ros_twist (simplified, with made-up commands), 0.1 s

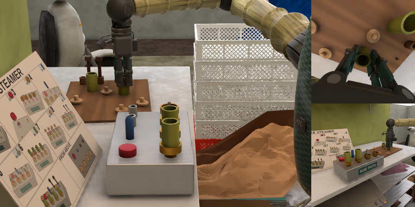R 591 -493 63, 0 0 -100, 4 -100 0, 34. Camera 732 1112 581, -14 -92 -35, -99 16 -2

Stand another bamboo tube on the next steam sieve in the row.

twist: {linear: {x: -0.007, y: 0.039, z: 0.087}, angular: {x: 0.00, y: 0.00, z: 0.00}}
gripper: {position: 0.032}
